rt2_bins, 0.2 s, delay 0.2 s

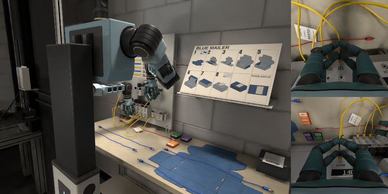R 489 63 259, 10 1 -100, 2 100 1, 0, tips 19 -7 131, 19 6 130, -19 8 131, -19 -8 131. L 490 279 97, 14 1 -99, 12 99 2, 0, tips 19 7 130, 19 -6 130, -19 -8 131, -19 8 130. Base. Camera -450 -675 520, 75 63 -21, 65 -76 2

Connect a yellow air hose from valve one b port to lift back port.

0 131 128 128 128 128 128 255 128 128 128 128 128 128 128 128 128 128 128 128 131 128 128 128 128 128 255 128 128 128 128 128 128 128 128 128 128 128 128 128 128 128
